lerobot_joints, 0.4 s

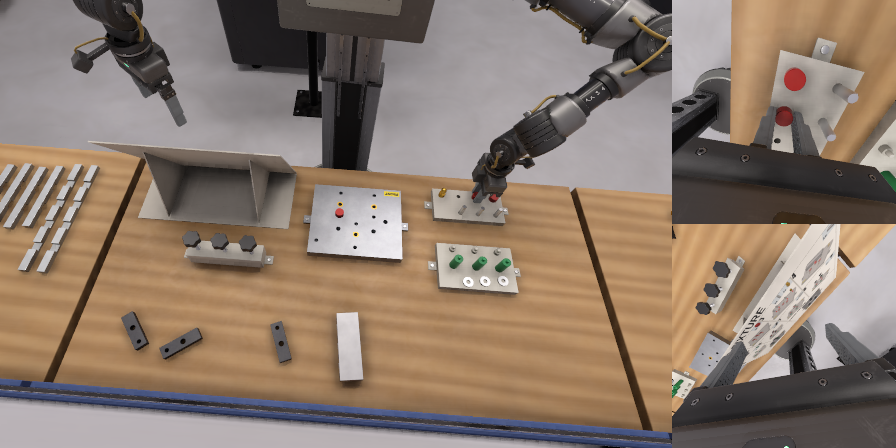R joints 134 49 -133 125 -69 18 -167, 430 -360 333, 0 0 -100, -56 -83 0, 110. L joints 76 64 -121 117 -52 -24 50, 334 412 34, 0 0 -100, 100 6 0, 23. Torso joints 881. Base. Camera 942 57 857, -48 -4 -88, -14 99 3
{"right_j1.pos": 133.8, "right_j2.pos": 49.3, "right_j3.pos": -132.6, "right_j4.pos": 124.6, "right_j5.pos": -68.8, "right_j6.pos": 18.2, "right_j7.pos": -167.3, "right_grip.pos": 100, "left_j1.pos": 76.0, "left_j2.pos": 63.8, "left_j3.pos": -120.6, "left_j4.pos": 116.9, "left_j5.pos": -52.4, "left_j6.pos": -23.7, "left_j7.pos": 50.4, "left_grip.pos": 21, "t1.pos": 881.4, "forward.pos": 0.0, "left.pos": 0.0, "turn_left.pos": 0.0}

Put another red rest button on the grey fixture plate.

{"right_j1.pos": 133.7, "right_j2.pos": 49.4, "right_j3.pos": -132.7, "right_j4.pos": 124.4, "right_j5.pos": -68.8, "right_j6.pos": 18.2, "right_j7.pos": -167.6, "right_grip.pos": 100, "left_j1.pos": 80.3, "left_j2.pos": 62.8, "left_j3.pos": -118.9, "left_j4.pos": 121.8, "left_j5.pos": -59.1, "left_j6.pos": -22.5, "left_j7.pos": 57.4, "left_grip.pos": 0, "t1.pos": 881.4, "forward.pos": -0.1, "left.pos": 0.0, "turn_left.pos": 0.0}
